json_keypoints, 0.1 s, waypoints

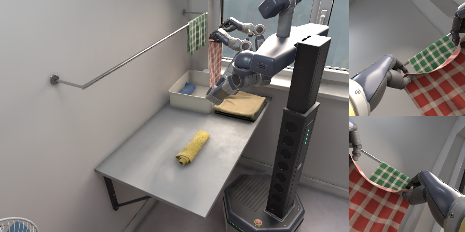R 548 -209 1252, 77 47 -44, 37 22 90, 0, tips 16 41 123, 17 54 124, 7 45 63, -10 43 56, -22 42 51. L 482 -31 1253, 89 11 -43, -43 -5 -90, 0, tips 16 -41 122, 17 -54 124, 7 -45 62, -10 -43 56, -22 -42 51. Base. Camera -543 1229 1808, 62 -55 -56, -70 -71 -7
{"right": {"points": [455.7, -265.2, 1304.8, 544.1, -211.2, 1243.5, 551.6, -206.8, 1261.5], "thumb": [16.0, 41.5, 122.6], "index": [16.9, 54.1, 124.0], "middle": [6.8, 44.6, 63.0], "ring": [-10.2, 43.0, 56.0], "little": [-22.1, 41.9, 50.9]}, "left": {"points": [375.2, -44.7, 1305.1, 478.1, -31.5, 1244.0, 486.7, -30.5, 1262.0], "thumb": [16.0, -41.4, 122.2], "index": [16.5, -53.9, 123.6], "middle": [6.7, -45.0, 62.4], "ring": [-10.4, -42.6, 55.9], "little": [-21.9, -41.9, 50.8]}, "base": [0.0, 0.0, 0.000]}

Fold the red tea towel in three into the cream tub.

{"right": {"points": [452.3, -265.5, 1277.6, 542.4, -211.0, 1219.1, 549.4, -206.8, 1237.3], "thumb": [16.2, 50.0, 119.5], "index": [18.5, 45.0, 120.8], "middle": [6.8, 44.5, 63.2], "ring": [-10.7, 42.4, 55.7], "little": [-21.5, 41.2, 51.2]}, "left": {"points": [371.0, -44.4, 1277.4, 475.5, -31.5, 1219.2, 483.7, -30.4, 1237.4], "thumb": [16.1, -49.0, 119.3], "index": [17.6, -45.7, 120.4], "middle": [6.6, -44.4, 63.0], "ring": [-10.7, -42.9, 55.8], "little": [-21.3, -41.3, 51.2]}, "base": [-0.1, 0.2, 0.000]}
